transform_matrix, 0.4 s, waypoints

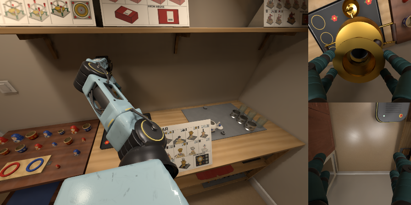R 329 -477 1268, 0 0 -100, 0 100 0, 112, tips 19 -66 131, 19 66 131, -19 66 131, -19 -66 131. L -91 762 1137, 1 0 -100, -94 34 -1, 81, tips 19 48 131, 19 -49 131, -19 -50 132, -19 46 131. Base. Head 78 36. Camera 68 87 1517, 17 79 -59, 98 -21 0
right matrix: -1.000 0.001 -0.001 0.329 0.001 1.000 0.001 -0.477 0.001 0.001 -1.000 1.268; gripper: 0.112; thumb: 0.019 -0.066 0.131; index: 0.019 0.066 0.131; middle: -0.019 0.066 0.131; ring: -0.019 -0.066 0.131
left matrix: -0.344 -0.939 0.008 -0.091 -0.939 0.344 -0.002 0.762 -0.001 -0.008 -1.000 1.137; gripper: 0.081; thumb: 0.019 0.048 0.131; index: 0.019 -0.049 0.131; middle: -0.019 -0.050 0.132; ring: -0.019 0.046 0.131
base: 0.000 0.000 0.000
head: 1.362 0.625

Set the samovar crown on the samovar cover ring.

left matrix: -0.343 -0.940 -0.002 -0.091 -0.940 0.343 0.004 0.762 -0.003 0.004 -1.000 1.133; gripper: 0.066; thumb: 0.019 0.036 0.132; index: 0.019 -0.032 0.131; middle: -0.019 -0.033 0.132; ring: -0.019 0.033 0.132
base: -0.001 0.000 0.000
head: 1.351 0.625
